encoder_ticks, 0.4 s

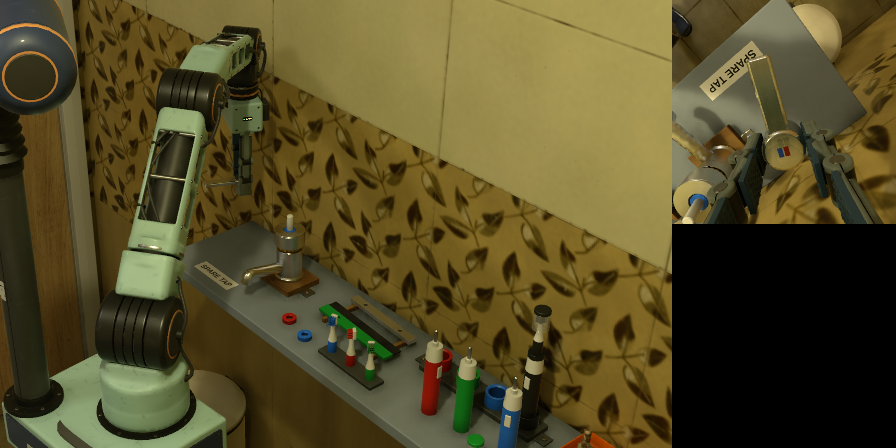R joints -32 41 4 62 -2 78 64, 537 340 172, 0 1 -100, 49 87 1, 35. Torso joints 286. Base. Camera -740 -1078 1181, 64 58 -50, 69 -73 3
1688,2511,2092,2748,2023,2932,2777,35,286,0,0,2048

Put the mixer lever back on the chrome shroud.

1814,2409,2147,2874,1998,2917,2510,22,286,0,0,2048
